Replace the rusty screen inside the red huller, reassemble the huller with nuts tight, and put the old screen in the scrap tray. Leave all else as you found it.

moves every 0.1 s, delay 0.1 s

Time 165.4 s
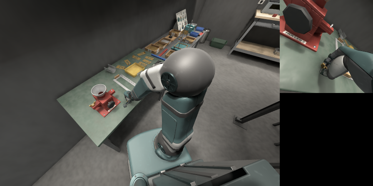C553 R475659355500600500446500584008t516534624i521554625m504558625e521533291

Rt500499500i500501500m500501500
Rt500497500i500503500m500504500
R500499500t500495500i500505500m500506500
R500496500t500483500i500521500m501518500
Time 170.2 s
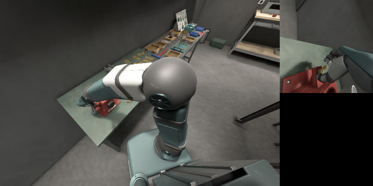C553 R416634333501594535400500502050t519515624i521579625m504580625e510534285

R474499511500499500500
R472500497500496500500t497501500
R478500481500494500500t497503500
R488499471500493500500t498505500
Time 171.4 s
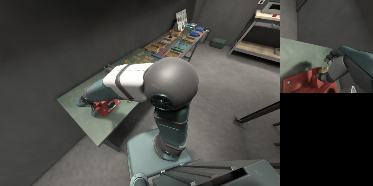C553 R416633332500594535400500502047t519518624i521579625m504580625e511534285

R475500515500500500500t496497500
R471500499500497500500t496500500
R476499483500494500500t496502500
R485499472500493500500t498504500
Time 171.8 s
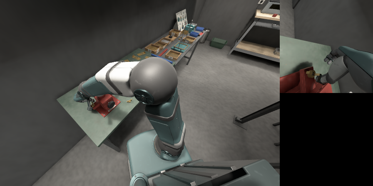C553 R408633338501594535400500503055t516510625i521579625m504580625e503537289

R501499469500494500500t501505500
R515500472500496500500t503504500
R525501484500500501500t504503500
R529500499500503500500t504500500
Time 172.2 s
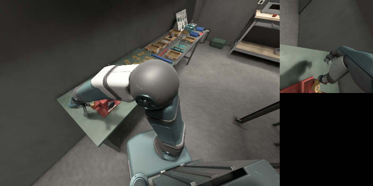C553 R407633327499594535400500495049t512515624i521579625m504580625e506535286

R525500516500506500500t503499500
R516500527500507500500t502496500
R501500532500506500500
R487500530500504499500t498496500
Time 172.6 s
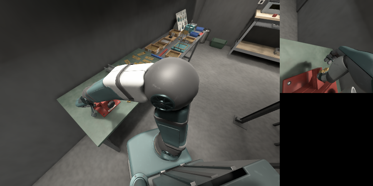C553 R416633332500594535400500501047t518518624i521579625m504580625e511534285

R476500518500501499500t497497500
R471500503500498500500t496499500
R475499486500495501500
R483499474501493501500t498503500
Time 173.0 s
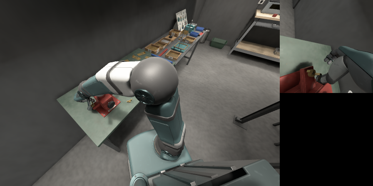C553 R408633339502594535400501504054t516510624i521579625m504580625e504537289

R498499468501494501500t501504500
R512500470500496500500t502505500
R524500481t504503500
R529499496500502500500t502501500
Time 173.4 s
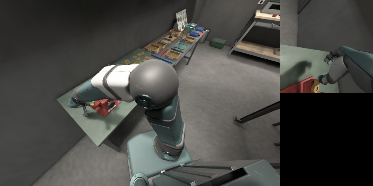C553 R406633328498594535400500495051t513514624i521579625m504580625e505536286

R524500512500505500500
R516500523500506500500t500499500
R505500524500505499500t500499500
R498500520500504499500
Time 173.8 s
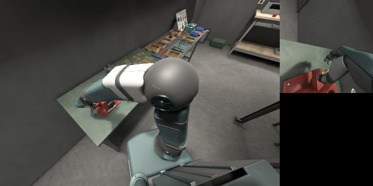C553 R416633331500594535400500500050t515515624i521579625m504580625e511534284

R495500510500502500500
R496500501500500500500
R500499493500498500500
R504499490
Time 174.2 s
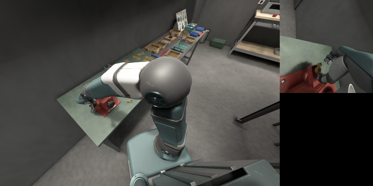C553 R415633335501594535400500503050t515514624i521579625m504580625e509534286

R504500493
hold
hold
hold
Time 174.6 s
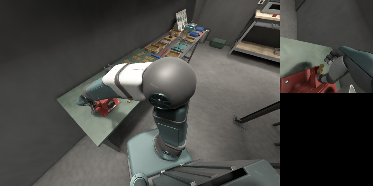C553 R416633332501594535400500502050t515514624i521579625m504580625e511534285

R501500500498503501500t500505500i500495500m500495500
R501500501495507502500
R502501501492510502500t500505500i500495500m500495500
R502501501491512502500t500504500i500495500m500495500
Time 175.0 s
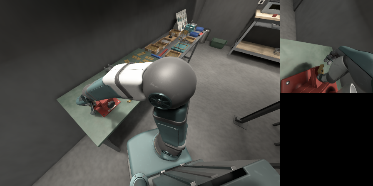C553 R416633332501595532400499506044t515517624i521576625m504576625e511534285

R503502501491512502500t500504500i500495500m500495500
R503502502491512502500i500495500m500495500
R503502502491513502500t500504500i500495500m500495500
R503501502491513503500t500504500i500495500m500495500
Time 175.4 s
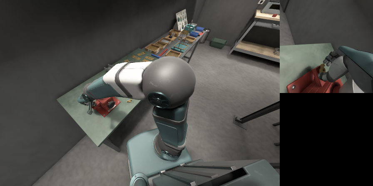C553 R417634332502598518403498524033t515522624i521570625m504570625e511534286

R504502501491513502500t500504500i500495500m500495500
R504502502491513502500t500504500i500495500m500495500
R503501502493511502500t500504500i500495500m500494500
R502501502495508502500t500504500i500495500m500494500
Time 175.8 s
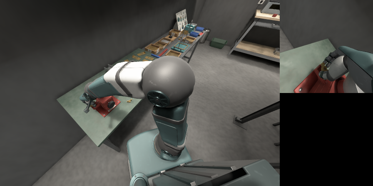C553 R418634332501600505409499542023t515526624i521563625m504564626e511534286

Rt500504500i500495500m500494500
R501500500499501500500t500505500i500496500
R501500500t500505500i500500499m500500499
Rt500505500i500501499
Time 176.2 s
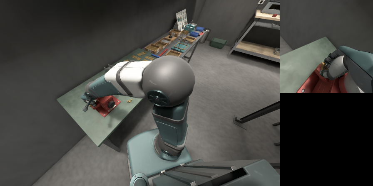C553 R419635333500600500412500548013t515531624i521559626m504559626e511534286

Rt500503499i500495499m500496499
Rt500509497i499489498m501493498
Rt501516494i499485495m501490497
Rt501518493i499485494m501491496
